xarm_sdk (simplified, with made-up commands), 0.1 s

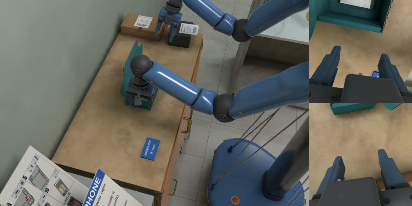R 617 -218 136, 19 32 -93, 98 -3 19, 60. L 617 148 90, 4 -1 -100, -100 1 -4, 68. Base. Camera 379 818 1040, 16 -58 -80, -96 -27 1
right.set_servo_cartesian([617.2, -218.0, 136.0, 168.6, -18.8, 91.8])
right.set_gripper_position(544)
left.set_servo_cartesian([616.7, 148.3, 90.2, -177.8, -0.3, -90.7])
left.set_gripper_position(613)
base.move(0.0, 0.0, 0.0)

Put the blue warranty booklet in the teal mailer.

right.set_servo_cartesian([617.0, -218.2, 136.0, 168.6, -18.8, 91.8])
left.set_servo_cartesian([595.4, 192.7, 82.2, -176.7, 0.2, -90.6])
base.move(0.1, -0.1, 0.0)
